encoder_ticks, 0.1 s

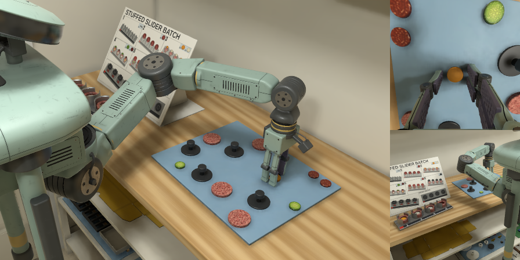R joints -24 109 86 93 71 93 14, 707 -216 26, 0 0 -100, -99 -11 0, 46. Torso joints 586. Base. Camera -61 -776 757, 54 64 -54, 77 -64 2
1771,3284,3026,3104,2857,3106,2210,46,586,0,0,2048

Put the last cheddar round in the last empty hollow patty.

1771,3284,3026,3104,2857,3106,2211,36,586,0,0,2048
